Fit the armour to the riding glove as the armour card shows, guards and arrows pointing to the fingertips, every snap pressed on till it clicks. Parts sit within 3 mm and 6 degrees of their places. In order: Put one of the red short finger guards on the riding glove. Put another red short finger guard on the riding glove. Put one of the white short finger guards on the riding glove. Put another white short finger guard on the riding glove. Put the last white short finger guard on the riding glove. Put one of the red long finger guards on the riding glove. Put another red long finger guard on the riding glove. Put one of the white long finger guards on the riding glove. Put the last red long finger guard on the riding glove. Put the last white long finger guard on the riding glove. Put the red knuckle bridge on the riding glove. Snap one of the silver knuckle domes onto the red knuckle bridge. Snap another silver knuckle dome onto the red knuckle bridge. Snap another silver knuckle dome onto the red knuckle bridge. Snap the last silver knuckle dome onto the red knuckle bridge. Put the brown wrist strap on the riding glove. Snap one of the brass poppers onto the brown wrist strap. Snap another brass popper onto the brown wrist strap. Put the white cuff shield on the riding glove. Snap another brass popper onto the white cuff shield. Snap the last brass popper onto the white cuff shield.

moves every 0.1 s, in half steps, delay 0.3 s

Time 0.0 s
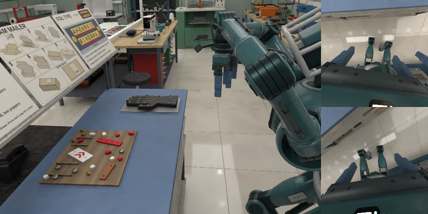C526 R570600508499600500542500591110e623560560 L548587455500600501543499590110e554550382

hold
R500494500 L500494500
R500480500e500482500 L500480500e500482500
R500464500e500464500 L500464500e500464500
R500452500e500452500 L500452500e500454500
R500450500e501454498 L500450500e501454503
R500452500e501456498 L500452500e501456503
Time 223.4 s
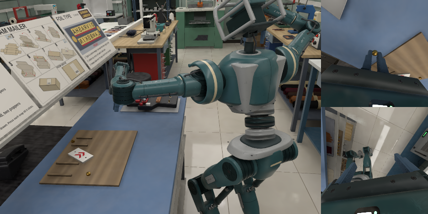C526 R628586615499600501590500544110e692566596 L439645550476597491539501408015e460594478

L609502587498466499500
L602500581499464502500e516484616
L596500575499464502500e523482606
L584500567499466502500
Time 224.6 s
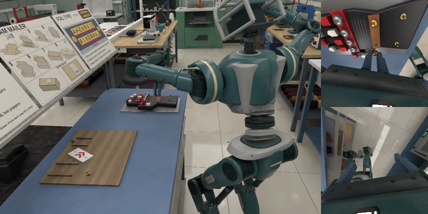C526 R628586615499600501590500544110e692566595 L490646589487595473590500456015e467587535

L498502499
hold
hold
L500500500
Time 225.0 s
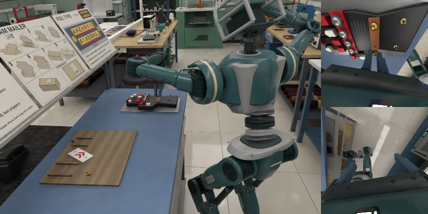C526 R628586615499600500590500544110e692566595 L490647590488595472591500460015e467588536

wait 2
L500506500
L501510498
L501514498
L498516499
L500516500
L500514500
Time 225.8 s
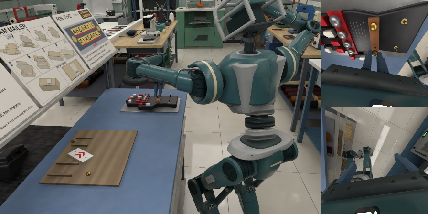C526 R628586615499600500590500543110e692566595 L490649590488595472591500459015e467588536

L500510500
hold
hold
hold
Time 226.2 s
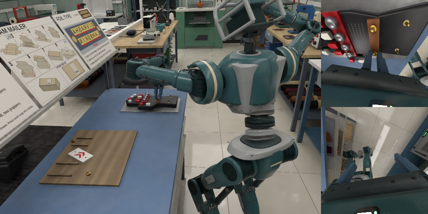C526 R628586615499600500590500543110e692566595 L490651590488595472591500460015e467590536

hold
L501500498497498501510
L501500498497498501506
L500500500500500500500
hold
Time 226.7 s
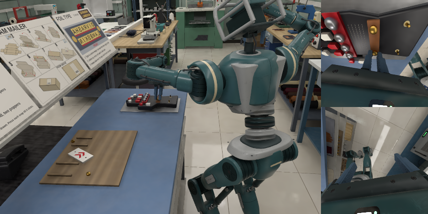C526 R628586615499600500590500543110e692567595 L490652590488595473591500459015e467590536

L500498500
L500490500e502486501
L500484500e501484498
L501486503510500495500
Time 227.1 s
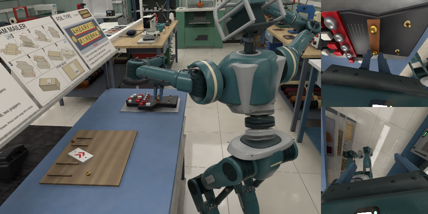C526 R628586615499600500590500544110e692566595 L490652590488595472592500460021e467590536

L501492503520500490486
L501498504526500490500
L503500505526500490500
L503502505525500489500
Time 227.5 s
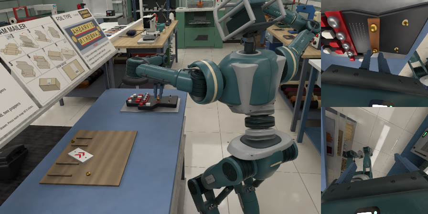C526 R628586615499600500590500544110e692566595 L490650590489596474592500460021e467588535

L501502504525500489500
L499510502517500493500
L500520500
L502524501
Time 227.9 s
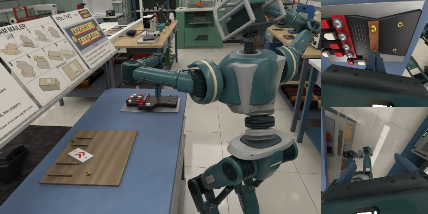C526 R628586615499600500590501543110e692566595 L491649591497600493592500460004e463590526

L500526500
L500526500
L500524500
L500512500
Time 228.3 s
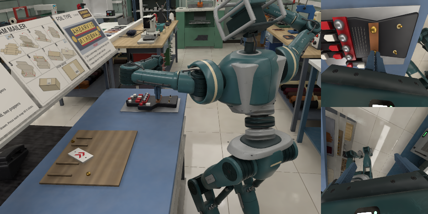C526 R628586615499600501590501544110e692566595 L491651591500600501592501460004e461591522

L502500501
L502498501
hold
L500498500
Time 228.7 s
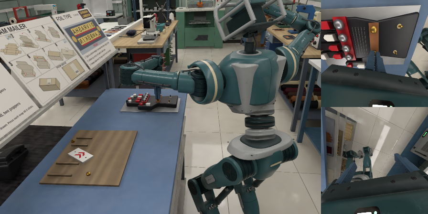C526 R628586615499600501590500543110e692566595 L490651591500600500592500460004e461591522

hold
L500496500
L500486500
L495474494500498500540
L480476471500492500540
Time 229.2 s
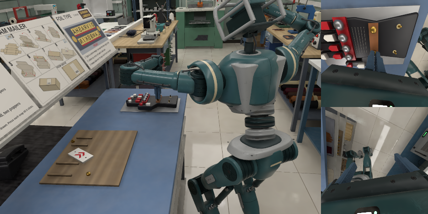C526 R628586615499600500590500543110e692566595 L491650591500600500592500460004e461591522

L460484441500484500540
L442492419500476500540e482498406
L434496405500472500540
L428500395498468499500
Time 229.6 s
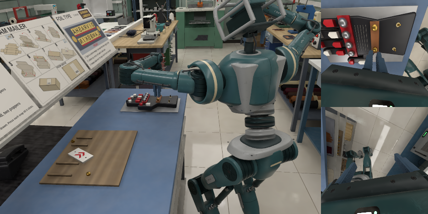C526 R628586615499600500590501543110e692566595 L489646589500600500592500462015e460590519

L424500390498468499500
L424500390500468500500
L423500387500468500500
L421500385498468499500
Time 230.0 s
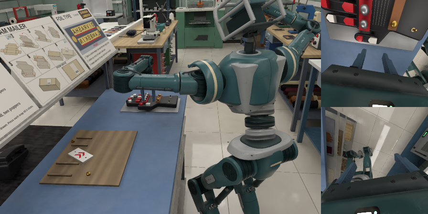C526 R628586615499600500590501544110e692566595 L478645573500600500597500478047e457591497

L421500385498468499500
L423500387498468499500
L423502387497468501500e546522422
L421500387499468502500
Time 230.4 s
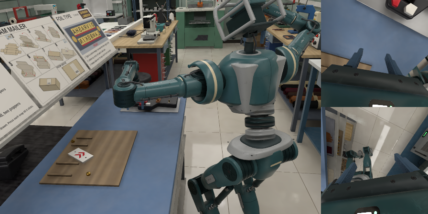C526 R628586615499600500590501543110e692566595 L459645546500600500600500504064e462596471

L422500389500468500500
L422500389498468499500
L423500387497468501500e530510465
L422500389499468502500e522512476
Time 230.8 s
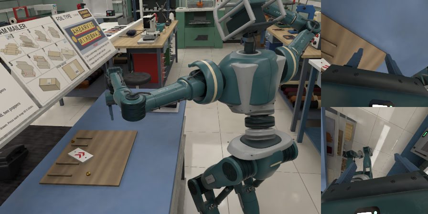C526 R628586615499600500590501543110e692566595 L443645523500600500596500527064e472600453

L420500389499468502500e516508484
L425502394500468500500e506500494
L432508405497468501500e500496500
L445524424497466501500e497496503
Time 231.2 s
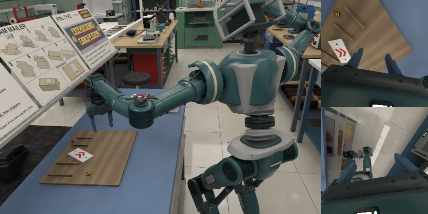C526 R628586615499600500590500543110e692567595 L426645499500600500587500549064e478602446

L461538446497468501500e496504505
L477542472499474502500e497504503
L488538490499482502500
L496526499499490502500
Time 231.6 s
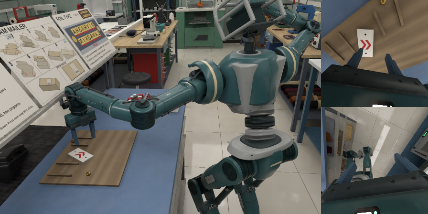C526 R628586615499600500590500543110e692566595 L412648479501600500573499568064e479602445

L497512501
hold
L500502500500500500500
hold
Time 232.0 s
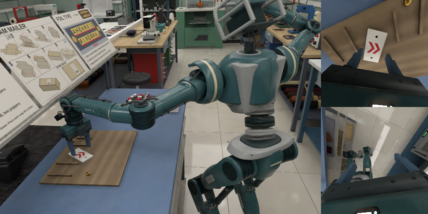C526 R628586615499600500590500543110e692566595 L409655475500600500563500578064e479602445

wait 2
L496504499
L495512496
L495520496
L498524499
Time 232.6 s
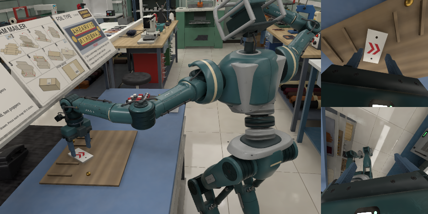C526 R628586615499600500590500543110e692566595 L409656475500600500562500578064e479603445

L500522500
L500516500
L500508500
L500504500
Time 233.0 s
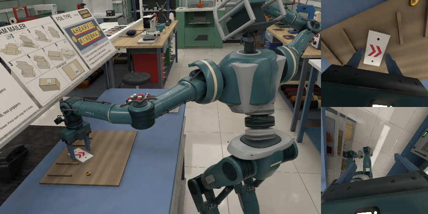C526 R628586615499600500590500544110e692566595 L408659474500600500563500578064e478603446

hold
hold
L500500500500500500478
hold
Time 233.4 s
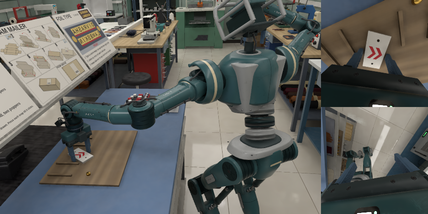C526 R628586615499600500590500543110e692566595 L408662474500600500563500578064e478603446

hold
hold
hold
hold
